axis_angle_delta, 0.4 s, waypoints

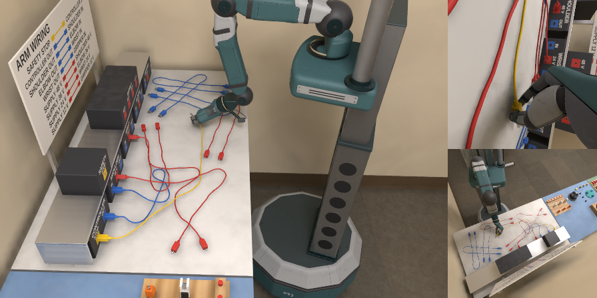R 509 70 814, 62 -41 -67, 56 83 0, 2, tips 15 35 124, 16 60 125, 7 44 69. Base. Camera -21 1272 1814, 24 -71 -66, -94 -34 1

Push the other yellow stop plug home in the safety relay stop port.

position: 0.0 0.0 4.0; rotation: 0.83 -0.43 -0.34 0.2; gripper: 0.0; thumb: 0.2 2.5 -1.0; index: 0.5 -2.6 -1.1; middle: 0.0 0.0 -0.5
base: 0.0 0.0 0.0
